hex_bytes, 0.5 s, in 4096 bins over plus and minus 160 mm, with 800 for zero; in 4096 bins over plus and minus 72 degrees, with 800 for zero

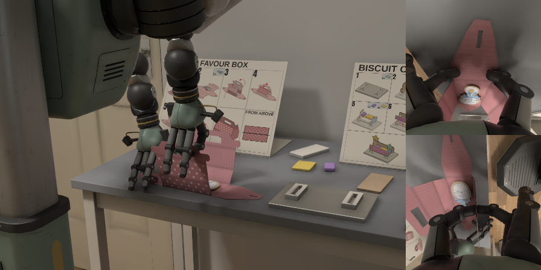R -35 395 1214, 9 99 14, -54 16 -83, 0, tips 0 -3 127, 23 87 141, 0 12 128, -23 86 141. L -129 498 1345, 19 98 -11, 52 0 85, 44, tips 0 32 129, 23 -103 128, 0 -30 130, -23 -103 129. Base. Camera 1261, -1 27 96, 100 4 0

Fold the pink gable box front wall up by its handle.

8067A583069F8007FFFFF80080080080080F7F28007F37F88007D480A80080080080080080097C800800800800800800800800800800800800800800800
